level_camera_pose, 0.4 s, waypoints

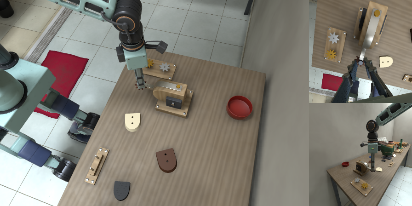R -90 650 441, -1 100 0, 21 0 -98, 26. Base. Camera 746, -5 88 47, 100 6 0
R477663360499600500521500402026 B500500500

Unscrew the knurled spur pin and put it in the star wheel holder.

R477663360499600500511500401000
